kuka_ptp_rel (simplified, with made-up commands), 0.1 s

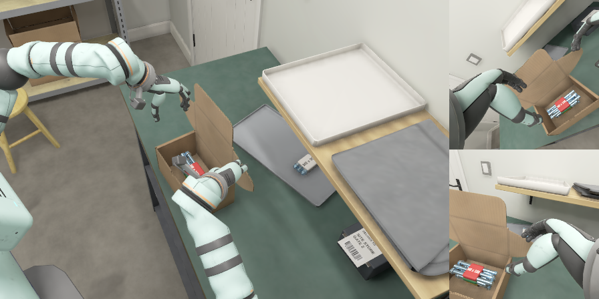R joints 82 57 -36 113 84 -95 126, 588 -93 1083, 25 59 -76, 95 -31 6, 59, tips 13 3 105, 18 74 105, 3 75 105. L joints 131 54 -80 84 122 -98 82, 576 68 1166, -1 0 -100, -99 16 1, 59, tips 13 -3 105, 18 -75 106, 4 -76 105. Torso joints 166. Base. Camera 197 -520 1856, 44 47 -77, 74 -68 1

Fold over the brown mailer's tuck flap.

R: PTP_REL {A1 -1.00, A2 -1.91, A3 0.42, A4 -2.61, A5 -2.91, A6 3.77, A7 -2.92}
R: GRIP(59.1)
L: PTP_REL {A1 -1.52, A2 -4.29, A3 2.26, A4 -7.73, A5 -0.23, A6 1.06, A7 -8.27}
L: GRIP(59.6)
